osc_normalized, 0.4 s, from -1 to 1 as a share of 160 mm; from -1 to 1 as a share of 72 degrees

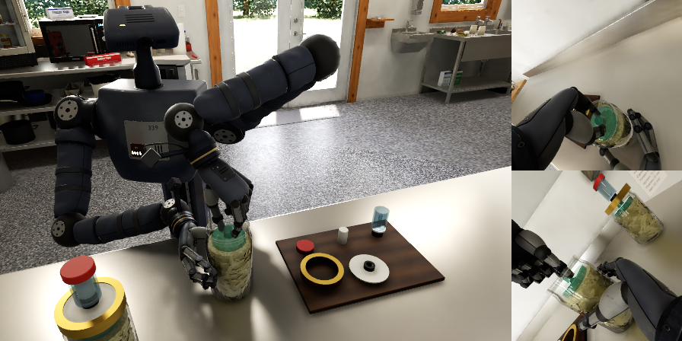R 429 282 89, 26 97 0, 97 -26 0, 96, tips 15 -12 123, 21 106 124, 4 106 125, -12 107 122, -28 103 103. L 433 296 159, 0 0 -100, -46 -89 0, 8, tips 15 -30 124, 16 -61 125, 6 -45 63, -10 -43 56, -22 -42 51. Camera 937 420 568, -87 -12 -48, -13 99 -2

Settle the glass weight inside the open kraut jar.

[0.000, 0.000, 0.000, 0.000, 0.000, 0.000, -1.00, 0.000, 0.000, 0.000, 0.000, 0.000, 0.000, 0.000, 0.000, 0.000, 0.000, 0.000, 0.000, 0.000, 0.000, 0.000, 0.000, 0.000, 0.000, 0.000, 0.000, 0.000, 0.68, -0.013, 0.134, 0.033, -0.014, -0.127, 0.040, 0.000, 0.000, 0.000, 0.000, 0.010, 0.002, -0.002, 0.007, 0.008]
